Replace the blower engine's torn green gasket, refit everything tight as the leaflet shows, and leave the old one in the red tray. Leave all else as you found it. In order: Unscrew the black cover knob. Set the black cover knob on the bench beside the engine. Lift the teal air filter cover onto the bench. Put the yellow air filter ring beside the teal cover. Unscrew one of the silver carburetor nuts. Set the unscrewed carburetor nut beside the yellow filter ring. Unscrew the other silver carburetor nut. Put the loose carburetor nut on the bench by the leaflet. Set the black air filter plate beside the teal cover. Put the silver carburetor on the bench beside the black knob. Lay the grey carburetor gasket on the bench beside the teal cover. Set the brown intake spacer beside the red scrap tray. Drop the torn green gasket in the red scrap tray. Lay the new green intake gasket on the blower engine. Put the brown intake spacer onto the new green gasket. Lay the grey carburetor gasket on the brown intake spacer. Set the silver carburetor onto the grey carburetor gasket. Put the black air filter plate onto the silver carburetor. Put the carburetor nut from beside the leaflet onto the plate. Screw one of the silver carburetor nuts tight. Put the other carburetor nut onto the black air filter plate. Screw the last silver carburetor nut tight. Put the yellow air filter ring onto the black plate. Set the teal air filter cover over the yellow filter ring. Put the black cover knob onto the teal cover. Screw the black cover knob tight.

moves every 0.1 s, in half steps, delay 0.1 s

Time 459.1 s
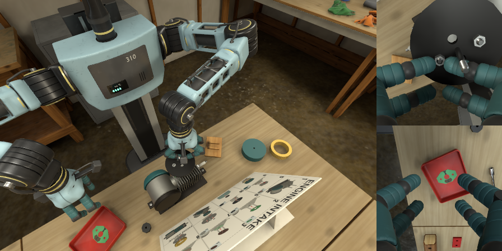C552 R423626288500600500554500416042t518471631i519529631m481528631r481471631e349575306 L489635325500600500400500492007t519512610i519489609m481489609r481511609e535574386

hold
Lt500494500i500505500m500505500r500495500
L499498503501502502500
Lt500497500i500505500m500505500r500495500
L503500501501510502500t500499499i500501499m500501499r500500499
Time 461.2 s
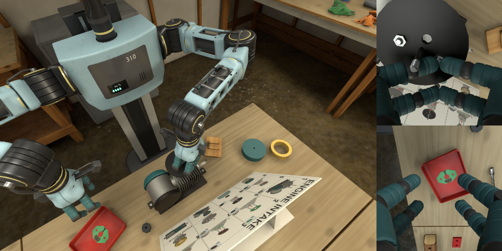C552 R423626288500600500554500416042t518471631i519529631m481528631r481471631e349575306 L494635318499600500549500587000t519508609i519492609m481495608r481505608e534580383

Lt500495497i500508495m500506496r500494496
Lt500500499i500499500m500500501r500500501
L502502508500472500500t500502500i500498500m500498500r500502500
L504502513500426500500t500504500i500496500m500496499r500504499
L505500522500384500500m500497499r500503499
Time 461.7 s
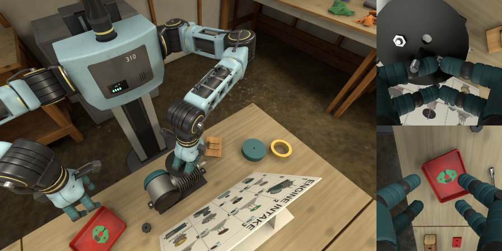C552 R423626288500600500554500416042t518471631i519529631m481528631r481471631e349575306 L494635318499600500547500588001t519508609i519491609m481494609r481507609e534580383

L502500525500360500500e512490517
L498498526500350500500e509484516
L491498526502348499500m500498501r500501501e506486511
L486498523502346499500r500502501e502488506
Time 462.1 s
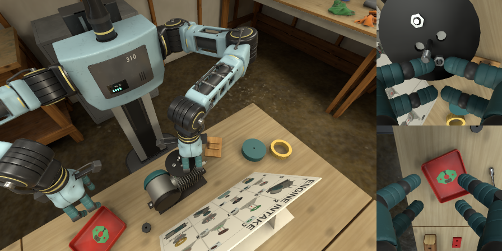C552 R423626288500600500554500416042t518471631i519529631m481528631r481471631e349575306 L494635321499600500479500598008t519512610i519488609m481491608r481510608e536579386

L483498520502348499500i500501500e499486503
L482500516502348499500e496484499
L478498511500348500500m500499500e492482496
L482498508500372500500
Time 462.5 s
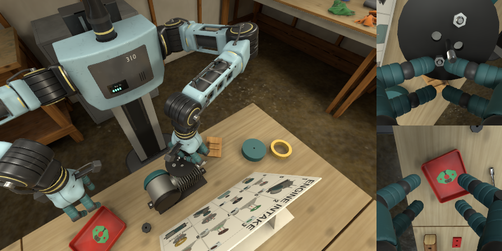C552 R423626288500600500554500416042t518471631i519529631m481528631r481471631e349575306 L492635324500600500412500547008t519512610i519488609m481489609r481511609e536576386

L487498506500418500500
hold
L499500503
hold
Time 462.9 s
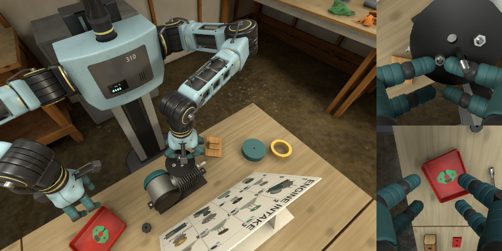C552 R423626288500600500554500416042t518471631i519529631m481528631r481471631e349575306 L489635325500600500400500493007t519512610i519489609m481489609r481511609e535574386

hold
Lt500494499i500505499m500505500r500495500
Li500505499
L499500503499502498500t500495500i500505500m500505500
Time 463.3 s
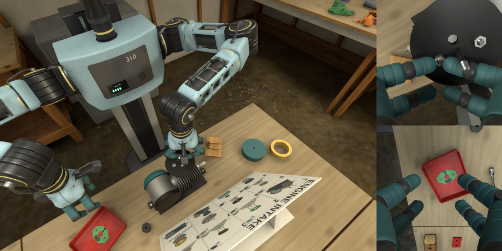C552 R423626288500600500554500416042t518471631i519529631m481528631r481471631e349575306 L489635325499600500400499492003t519510609i519491609m481490609r481510609e535575386

L503500501499510498500t500500499i500501500m500501500r500499500
L509502501500550500500t500497497i500505496m500503497r500497497
L516502499500594500500t500496496i500507495m500505496r500495496
L520500496500630500500t500495497m500506496r500494496e508514506
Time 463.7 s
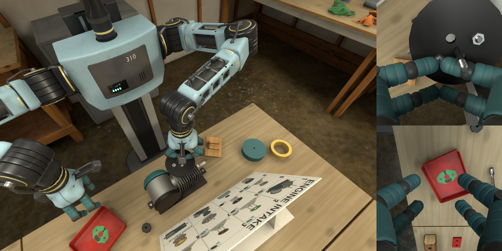C552 R423626288500600500554500416042t518471631i519529631m481528631r481471631e349575306 L490635325500600500400500506000t519508609i519492609m481493608r481507608e535575386

L521500493500646500500i500507496e504516501
L519500488500652500500t500494497i500508495m500506496r500494496e501514497
L516500484500652500500t500494496i500509494e498514492
L511502482500652500500e494514489
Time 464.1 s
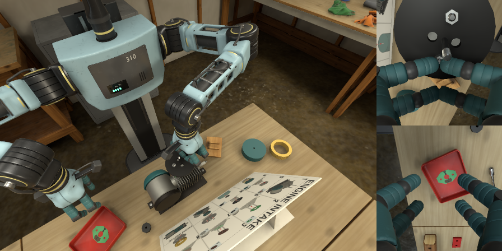C552 R423626288500600500554500416042t518471631i519529631m481528631r481471631e349575306 L493635323500600500435500576000t519508609i519492609m481494608r481506608e536577386

L508502479500652500500t500493495i500510493m500507495r500493495e491514484
L502502479500652500500e488512483
L498502480500644500500i500511492m500508494r500492494e488514483
L496502487500604500500e489510485
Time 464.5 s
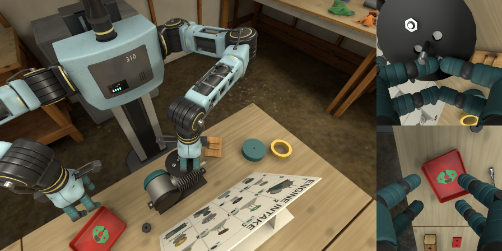C552 R423626288500600500554500416042t518471631i519529631m481528631r481471631e349575306 L494635319500600500515500599000t519508609i519492609m481495608r481506608e535579385

L498502492500558500500t500492494i500512491m500509493r500491493e493506490
hold
L501502502497506499500t500491493i500513489m500510492r500490492
hold
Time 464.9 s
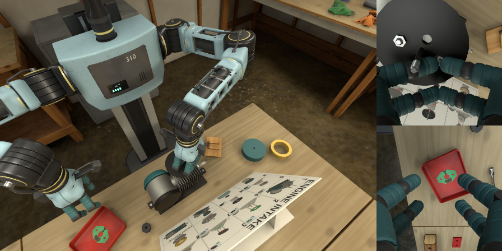C552 R423626288500600500554500416042t518471631i519529631m481528631r481471631e349575306 L494635318500600501549500587000t519508609i519492609m481495608r481505607e534580383

Li500514488m500511491r500489491
hold
Lt500495496i500508494m500506495r500494495
Lt500499500i500499500m500499500r500501500
L502502506500472500500t500502500i500498500m500498500r500502500
L504500513500426500500t500504500i500496500m500497500r500503500
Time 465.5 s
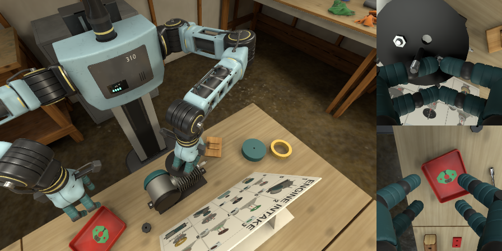C552 R423626288500600500554500416042t518471631i519529631m481528631r481471631e349575306 L494635318500600500549500587000t519508609i519492609m481494608r481506608e534580383

L504500520500384500500e508490512
L502500525500358500500i500498500
L496498528500350500500
L492498528500348500500m500498500r500502500
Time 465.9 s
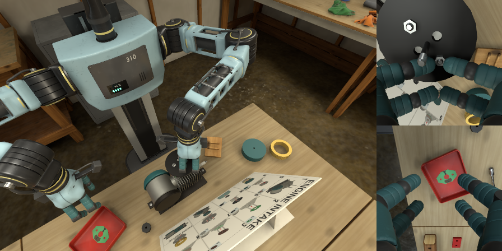C552 R423626288500600500554500416042t518471631i519529631m481528631r481471631e349575306 L494635320500600500499500600007t519512609i519488609m481491608r481508608e535579385

L489498525500348500500m500498501r500502501e502484508
L483500520502348499500m500498501r500502501
L480500515502348499500r500502501
L478498511500348500500
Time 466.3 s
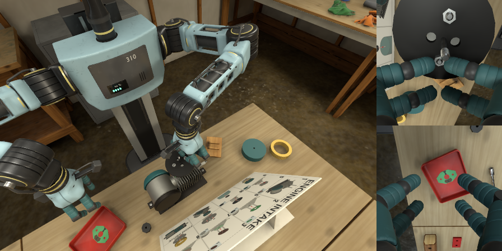C552 R423626288500600500554500416042t518471631i519529631m481528631r481471631e349575306 L493635323500600500424500565008t519512609i519488609m481490608r481510608e536577386

L482498508500372500500e492486494
L489500506500418500500m500499500
L495500504
hold
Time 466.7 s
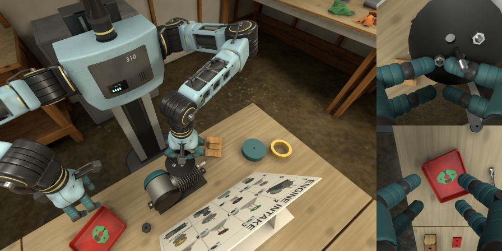C552 R423626288500600500554500416042t518471631i519529631m481528631r481471631e349575306 L489635325500600500400500497008t519512609i519488609m481489609r481511609e535575386

Lt500499500
hold
Lt500495500i500505500m500505500r500495500
Lt500495500
Lt500495500i500505500
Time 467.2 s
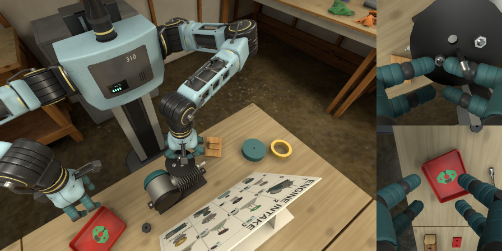C552 R423626288500600500554500416042t518471631i519529631m481528631r481471631e349575306 L489635325500600500400500492006t519511609i519489609m481489609r481511609e535575386

L501500502498502501500t500499500i500501500
L503502503498510501500t500497497i500504496m500503497r500497497
L509502501500550500500t500496497i500506496m500505497r500495497
L515502500500594500500i500507496m500505496r500495496
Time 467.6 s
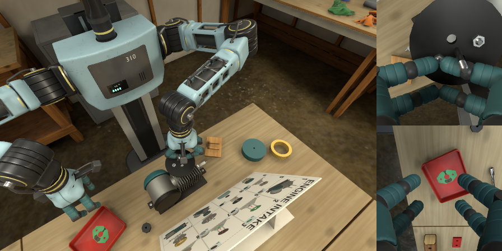C552 R423626288500600500554500416042t518471631i519529631m481528631r481471631e349575306 L489635325500600500400500493001t519508609i519491609m481493609r481507609e535574386

L520500496500630500500t500495497i500507496m500505497r500495497e505512503
L523500493500646500500i500508495m500506496r500495496
L519500488500652500500t500494496r500494496
L516500484500652500500i500509494
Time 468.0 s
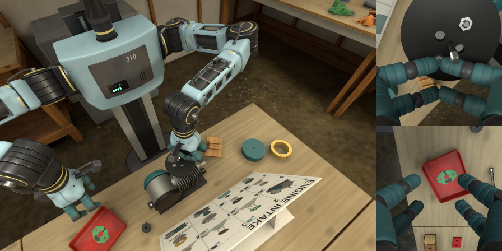C552 R423626288500600500554500416042t518471631i519529631m481528631r481471631e349575306 L492635324500600499414500552000t519508609i519492609m481494608r481506608e536576387

L511500482500652500500i500510493m500507495r500493495e494516487
L508500479500652500500e491512486
L502500479499652498500t500493495i500511492m500508494r500492494e488510483
L498500480498644501500e488510483
